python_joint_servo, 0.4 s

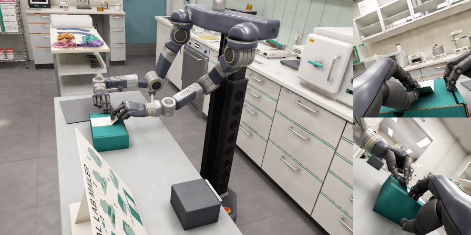R joints 33 28 -25 62 97 -83 -93, 534 -119 911, 24 70 -67, 20 64 74, 45, tips 15 17 125, 24 76 125, 7 78 125, -10 40 66, -21 39 59. L joints -97 44 111 95 63 -28 -87, 540 -18 943, 68 -42 -60, -69 -10 -72, 0, tips 15 -40 124, 24 -49 125, 5 -54 124, -10 -43 56, -22 -42 51. Torso joints 610. Base. Camera 982 1011 1519, -54 -71 -46, -82 57 7
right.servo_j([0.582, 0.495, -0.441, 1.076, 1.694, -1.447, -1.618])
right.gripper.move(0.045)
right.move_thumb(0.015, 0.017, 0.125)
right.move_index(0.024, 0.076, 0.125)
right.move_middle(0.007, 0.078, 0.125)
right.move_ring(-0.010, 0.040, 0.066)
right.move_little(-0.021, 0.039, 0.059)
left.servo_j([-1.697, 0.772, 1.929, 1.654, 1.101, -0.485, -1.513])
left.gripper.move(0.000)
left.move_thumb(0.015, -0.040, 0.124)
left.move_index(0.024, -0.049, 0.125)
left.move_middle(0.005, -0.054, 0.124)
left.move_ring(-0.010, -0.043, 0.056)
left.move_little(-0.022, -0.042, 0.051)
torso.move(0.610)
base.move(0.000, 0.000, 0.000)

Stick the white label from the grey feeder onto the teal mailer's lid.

right.servo_j([0.582, 0.495, -0.449, 1.057, 1.663, -1.441, -1.616])
right.gripper.move(0.030)
right.move_index(0.024, 0.071, 0.125)
right.move_middle(0.005, 0.050, 0.116)
left.servo_j([-1.693, 0.762, 1.914, 1.653, 1.128, -0.482, -1.528])
left.move_thumb(0.019, -0.057, 0.117)
left.move_index(0.021, -0.042, 0.123)
left.move_middle(0.005, -0.049, 0.121)
torso.move(0.609)
